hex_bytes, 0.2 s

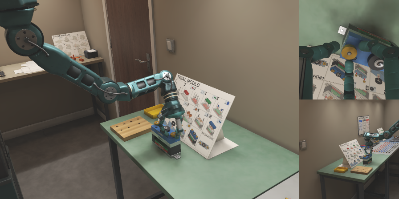R 64 630 1071, 0 100 0, -40 0 92, 39, tips 0 -28 152, 25 14 152, -23 13 152. Base. Camera 746, -3 39 92, 100 7 0

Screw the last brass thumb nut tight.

8007F97DB800800800B8980080680F800800800800800800800800800
